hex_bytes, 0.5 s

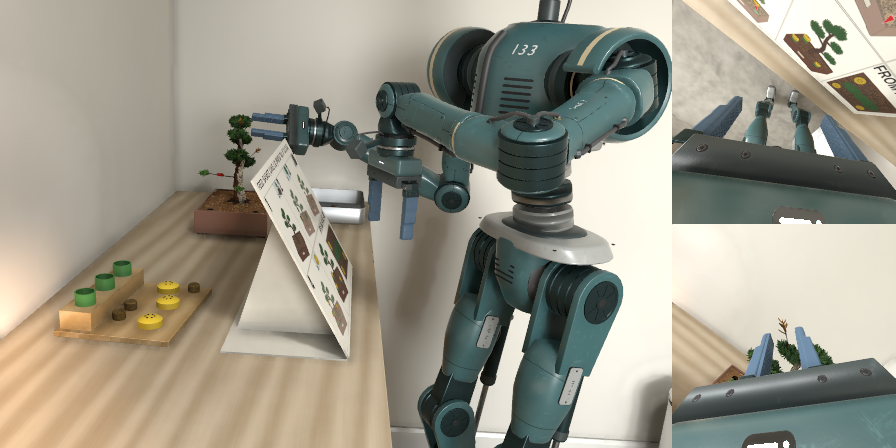R -175 198 1558, -98 -10 -20, -5 -76 64, 32. L 109 298 1111, 0 100 0, -39 0 92, 110. Base. Camera 1317, 1 26 96, 100 -5 0

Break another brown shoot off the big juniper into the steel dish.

8197F9980800800800B6A800800800800800800000800800800
